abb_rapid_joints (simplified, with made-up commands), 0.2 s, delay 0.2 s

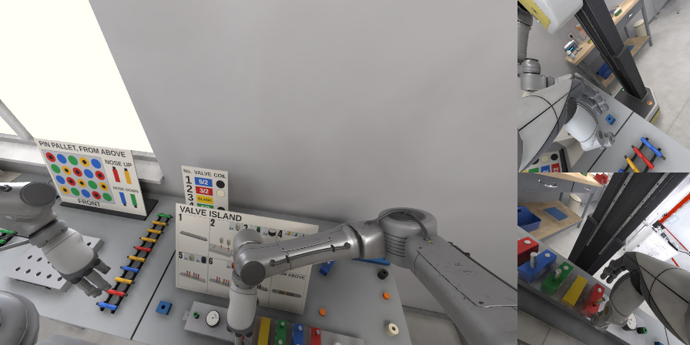R joints 60 15 -90 113 91 -74 -74, 262 70 85, -1 0 -100, -100 0 1, 70, tips 11 7 134, 26 93 136, 7 93 136, -11 47 60. L joints 58 111 -98 129 130 -52 -112, 257 463 202, 0 0 -100, 36 93 0, 45, tips 14 -20 134, 26 -81 136, 6 -81 135, -11 -44 71. Torso joints 914. Base. Head 11 43. Camera 136 19 768, 72 13 -69, 18 -98 0
T_ROB_R: MoveAbsJ [59.8,14.9,-90.2,113.4,91.3,-73.8,-73.9], v10, fine, tool0;
T_ROB_R: g_MoveTo 69.9;
T_ROB_R: Set_thumb [11.4,6.9,133.8];
T_ROB_R: Set_index [25.7,92.9,135.5];
T_ROB_R: Set_middle [7.0,93.0,135.5];
T_ROB_R: Set_ring [-10.6,46.8,60.3];
T_ROB_L: MoveAbsJ [58.1,110.9,-98.2,129.0,129.5,-51.6,-111.6], v10, fine, tool0;
T_ROB_L: g_MoveTo 44.9;
T_ROB_L: Set_thumb [13.6,-20.3,133.7];
T_ROB_L: Set_index [25.8,-81.2,135.7];
T_ROB_L: Set_middle [6.4,-81.5,134.8];
T_ROB_L: Set_ring [-10.6,-43.5,71.2];
Set_torso [914.2];
Set_base [0.0,0.0,0.0];
Set_head [10.6,43.1];

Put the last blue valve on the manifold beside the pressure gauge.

T_ROB_R: MoveAbsJ [63.8,16.5,-85.4,119.5,95.7,-75.9,-69.0], v150, fine, tool0;
T_ROB_R: g_MoveTo 69.0;
T_ROB_R: Set_thumb [11.6,7.6,133.7];
T_ROB_R: Set_index [25.7,93.6,135.5];
T_ROB_R: Set_middle [7.0,93.7,135.5];
T_ROB_R: Set_ring [-10.6,44.8,69.3];
T_ROB_L: Set_thumb [13.2,-19.7,133.9];
T_ROB_L: Set_index [26.0,-81.6,135.6];
T_ROB_L: Set_middle [6.4,-82.2,134.7];
T_ROB_L: Set_ring [-10.5,-43.5,71.3];
Set_base [0.2,0.0,0.0];
